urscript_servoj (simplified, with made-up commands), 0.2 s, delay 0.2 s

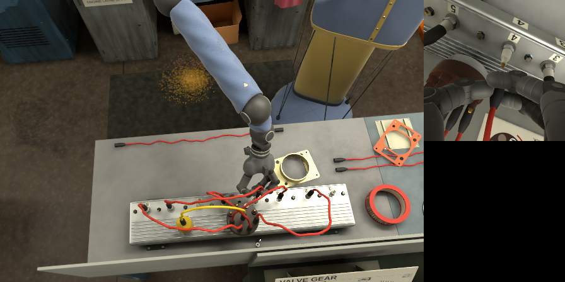R joints 97 44 -109 107 -51 -21 13, 888 -181 162, 50 16 -85, -64 74 -23, 0, tips 0 -12 158, 15 0 156, -15 18 161. Torso joints 765. Base. Camera 1238 -183 1350, -38 -17 -91, -34 94 -3
servoj([1.6956, 0.7756, -1.9081, 1.8617, -0.8821, -0.3637, 0.2244])
rq_move(255)
set_thumb([0.000, -0.012, 0.158])
set_index([0.015, 0.000, 0.156])
set_middle([-0.015, 0.018, 0.161])
set_torso([0.765])
set_base([0.000, 0.000, 0.0000])

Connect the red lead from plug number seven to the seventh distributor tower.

servoj([1.6989, 0.8016, -1.9051, 1.8802, -0.8737, -0.3567, 0.2030])
set_thumb([0.000, 0.000, 0.151])
set_index([0.015, -0.005, 0.153])
set_middle([-0.015, -0.001, 0.150])
set_base([0.000, 0.000, 0.0001])
